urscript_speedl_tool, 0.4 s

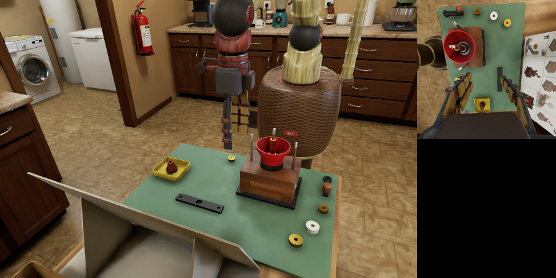R 48 339 592, 1 100 1, -42 1 -91, 73. Camera 1399, -3 51 86, 100 5 0

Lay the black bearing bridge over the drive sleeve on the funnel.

speedl(in_tool([-0.126, 0.103, 0.168, 0.01, 0.01, 0.00]), a=5)
rq_move(180)
